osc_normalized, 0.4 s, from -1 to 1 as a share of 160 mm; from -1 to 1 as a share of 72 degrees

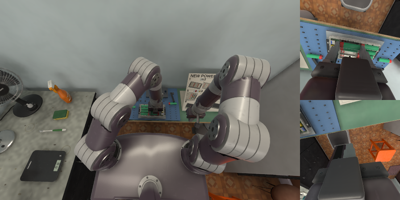R 294 -254 1001, 0 0 -100, 1 -100 0, 0. L 359 -24 945, 0 0 -100, -1 100 0, 64. Base. Camera 9 0 1727, 50 2 -86, 3 -100 0

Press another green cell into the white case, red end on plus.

[0.000, 0.000, 0.000, 0.000, 0.000, 0.000, 1.00, 0.003, 0.002, -0.026, 0.000, 0.000, 0.000, -0.15, 0.000, 0.000, 0.000]
